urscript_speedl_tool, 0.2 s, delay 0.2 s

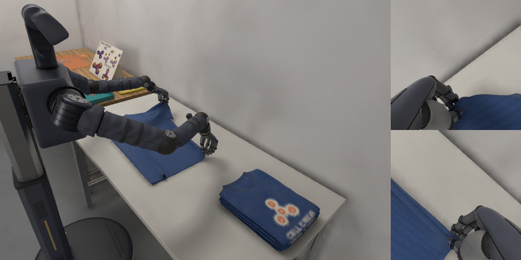R 83 828 1136, -20 96 -17, 73 26 63, 0, tips 18 47 121, 23 59 126, 4 55 124, -12 53 122, -28 54 109. L -174 790 1600, 9 99 7, -75 11 -65, 0, tips 16 -46 121, 20 -61 125, 4 -59 125, -12 -55 122, -28 -57 109. Base. Camera 876, 2 52 85, 100 -5 0

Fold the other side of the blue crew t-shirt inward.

speedl(in_tool([-0.001, -0.030, -0.016, -0.09, 0.03, -0.01]), a=5) # right
rq_move(255) # right
set_thumb([0.000, 0.000, 0.000]) # right
set_index([0.000, 0.000, 0.000]) # right
set_middle([0.000, 0.000, 0.000]) # right
set_ring([0.000, 0.000, 0.000]) # right
set_little([0.000, 0.000, 0.000]) # right
speedl(in_tool([-0.001, 0.059, -0.091, 0.17, 0.00, 0.00]), a=5) # left
rq_move(255) # left
set_thumb([0.000, 0.000, 0.000]) # left
set_index([0.000, 0.000, 0.000]) # left
set_middle([0.000, 0.000, 0.000]) # left
set_ring([0.000, 0.000, 0.000]) # left
set_little([0.000, 0.000, 0.000]) # left
set_base([0.000, 0.000, 0.00])
